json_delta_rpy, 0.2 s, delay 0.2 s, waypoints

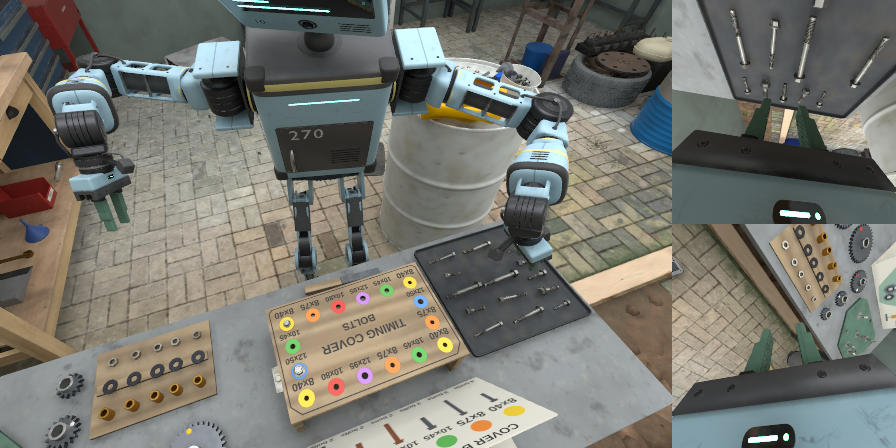R 344 -498 266, 43 0 -90, 89 -16 42, 33. L 466 472 131, -2 42 -91, -99 -13 -4, 36. Base. Camera 886 -35 838, -64 5 -77, 10 99 -2

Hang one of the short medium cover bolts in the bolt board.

{"right": {"position": {"x": 0.0, "y": -0.3, "z": -0.2}, "rotation": {"roll": 0.1, "pitch": 0.4, "yaw": 0.3}}, "left": {"position": {"x": -28.5, "y": 30.3, "z": -33.7}, "rotation": {"roll": 6.7, "pitch": 2.3, "yaw": -1.4}}, "base": {"forward": 0.1, "left": 0.4, "turn_left": 0.0}}
